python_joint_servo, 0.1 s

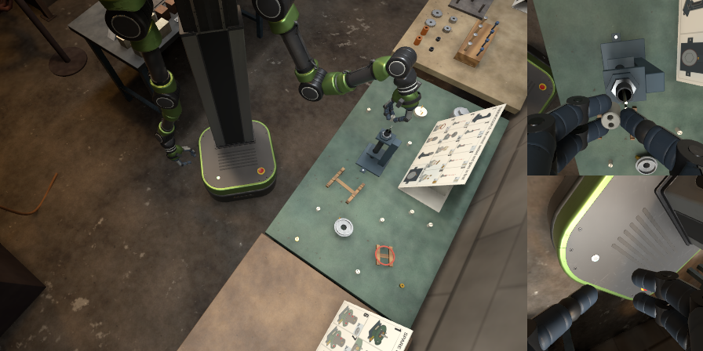R joints 101 -5 30 40 -41 95, 100 -253 465, -4 54 -84, -72 57 40, 29, tips 0 -24 145, 12 23 147, -12 23 146. L joints 56 21 117 15 -100 164, 380 617 1051, 0 0 -100, 84 55 0, 6, tips 0 12 145, 12 -12 146, -12 -12 146. Torso joints 642. Base. Camera 959 50 2042, -40 5 -92, 16 99 -2
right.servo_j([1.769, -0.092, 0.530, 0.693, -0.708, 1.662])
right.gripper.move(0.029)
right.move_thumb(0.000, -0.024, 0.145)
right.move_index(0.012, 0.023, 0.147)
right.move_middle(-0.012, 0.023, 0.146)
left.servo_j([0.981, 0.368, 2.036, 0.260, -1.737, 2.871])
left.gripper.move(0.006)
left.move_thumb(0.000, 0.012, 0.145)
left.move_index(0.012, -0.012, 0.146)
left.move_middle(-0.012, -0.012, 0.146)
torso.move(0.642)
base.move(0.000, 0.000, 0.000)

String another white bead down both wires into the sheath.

right.servo_j([1.770, -0.092, 0.530, 0.692, -0.708, 1.661])
right.move_index(0.012, 0.023, 0.146)
left.servo_j([0.949, 0.368, 2.016, 0.250, -1.710, 2.885])
left.gripper.move(0.000)
left.move_thumb(0.000, 0.007, 0.143)
left.move_index(0.012, -0.007, 0.145)
left.move_middle(-0.012, -0.008, 0.145)
